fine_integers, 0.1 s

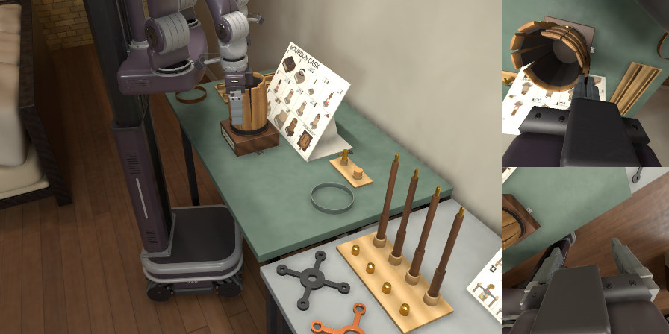R 249 -402 1108, 0 0 -100, 0 -100 0, 94. L 264 14 1064, 0 0 -100, -36 93 0, 6. Base. Camera 264 -1421 1684, 1 80 -60, 100 -4 -4
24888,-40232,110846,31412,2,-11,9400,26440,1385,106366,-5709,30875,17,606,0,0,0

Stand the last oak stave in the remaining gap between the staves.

24898,-40229,110844,31408,2,-24,9400,26625,860,106198,-5701,30879,3,6,11,8,1
